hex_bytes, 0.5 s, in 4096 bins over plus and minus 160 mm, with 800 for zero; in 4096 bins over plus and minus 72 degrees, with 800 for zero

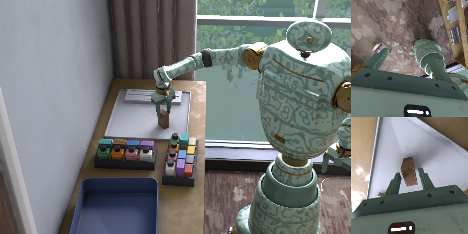R -59 1265 1859, 0 100 0, -83 0 -57, 47. L 590 1135 1247, 0 100 0, -66 0 76, 110. Base. Camera 1352, 0 57 82, 100 0 0

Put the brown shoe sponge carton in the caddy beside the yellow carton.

7FB8027F9800800800C0D800800800800800800000800800800
